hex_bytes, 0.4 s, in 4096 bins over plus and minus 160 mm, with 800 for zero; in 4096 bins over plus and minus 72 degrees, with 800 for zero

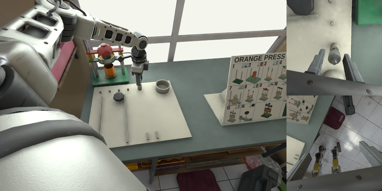R 466 133 131, 0 100 0, 75 0 -66, 110. L -20 464 527, 0 100 0, 17 0 99, 42. Base. Head 41 48. Camera 540, 0 74 67, 100 0 0

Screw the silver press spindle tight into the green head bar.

8008008008008008000007FC8008017F9801800FFF800800800800800
